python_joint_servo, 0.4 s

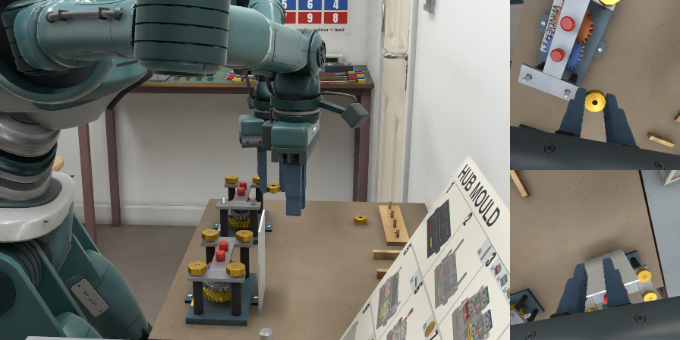R joints 101 58 -109 124 -90 79 -98, 370 -224 150, 0 0 -100, -30 -96 0, 21. L joints 93 19 -108 111 -94 73 5, 361 23 100, 1 0 -100, 100 5 1, 23. Torso joints 393. Base. Camera 248 -1188 485, 6 96 -28, 100 -7 -1
right.servo_j([1.771, 1.011, -1.907, 2.168, -1.579, 1.377, -1.702])
right.gripper.move(0.021)
left.servo_j([1.626, 0.326, -1.889, 1.929, -1.635, 1.272, 0.083])
left.gripper.move(0.023)
torso.move(0.393)
base.move(0.000, 0.000, 0.000)

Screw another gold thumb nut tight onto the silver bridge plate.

right.servo_j([1.779, 1.013, -1.901, 2.169, -1.569, 1.385, -1.704])
left.servo_j([1.636, 0.301, -1.870, 2.022, -1.639, 1.288, 0.730])
left.gripper.move(0.000)
torso.move(0.389)
